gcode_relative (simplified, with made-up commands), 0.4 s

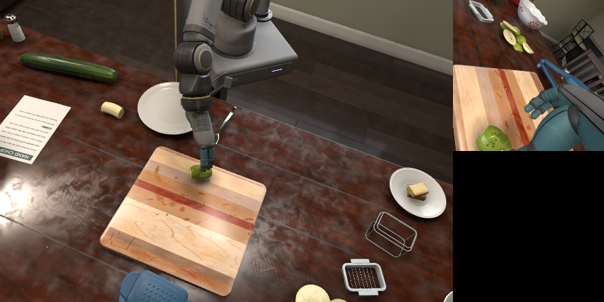R 466 -259 115, 0 0 -100, 98 -20 0, 59, tips 13 3 105, 18 74 105, 3 75 106. Camera 881 -457 780, -50 31 -81, 39 91 11

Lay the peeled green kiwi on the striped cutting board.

G91 G1 X0.0 Y-0.9 Z-41.6 A0.3 B-0.4 C3.0 S58.6
